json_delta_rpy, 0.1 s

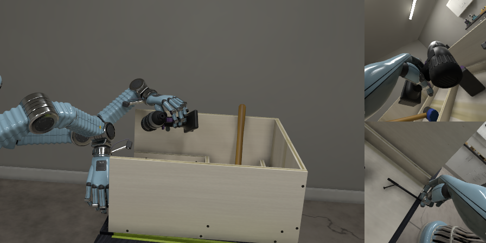R 578 54 40, 6 24 -97, 10 -97 -23, 2, tips 16 80 126, 25 98 128, 6 98 127, -11 92 122, -27 95 106. L 767 291 261, 40 -31 -86, -53 69 -49, 50, tips 16 -49 128, 24 -112 128, 6 -120 129, -12 -125 123, -27 -120 107. Camera 844 -1380 766, -2 96 -28, 100 4 6

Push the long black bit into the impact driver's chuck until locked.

{"right": {"grip": 0.00, "index": {"index_x": -0.2, "index_y": -1.0, "index_z": -0.9}, "middle": {"middle_x": 0.0, "middle_y": -1.1, "middle_z": -1.2}, "ring": {"ring_x": 0.0, "ring_y": 0.8, "ring_z": 1.1}}, "left": {"grip": 0.33}}
